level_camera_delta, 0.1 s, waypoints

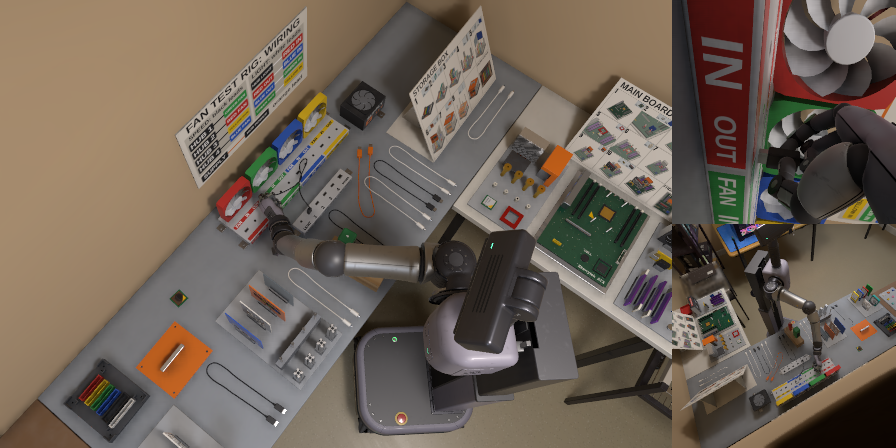R -116 1600 704, 25 60 76, -81 -30 51, 0, tips 12 38 86, 15 56 93, 5 38 53, -8 36 47. Base. Camera 2443, 4 93 36, 100 -5 0

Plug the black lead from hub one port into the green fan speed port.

R501502503500494499500t508522480i509463466m500500500r500499500 B500500500
